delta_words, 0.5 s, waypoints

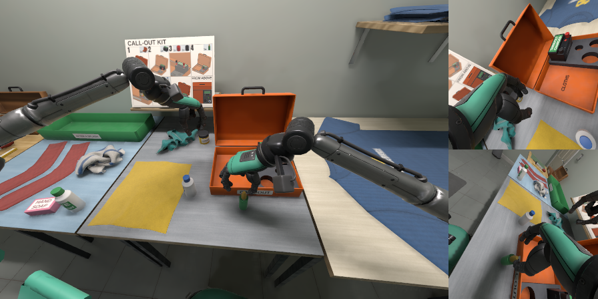R 29 366 246, 0 100 0, -95 0 31, 47, tips 15 16 124, 23 78 125, 7 78 125, -10 40 66, -21 39 60. L -112 280 425, 0 100 0, -66 0 -75, 32, tips 15 -23 125, 24 -70 125, 6 -70 125, -10 -40 66, -22 -39 59. Base. Head 16 33. Camera 1277, -3 66 75, 100 4 0

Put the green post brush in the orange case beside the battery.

R right 14 down 49 away 1 tipaway 0 close 5t500502500i500498500m500497500r500500500l500500500 L right 1 close 1t500500500i500500500m500500500r500500499l500500500 B500500500
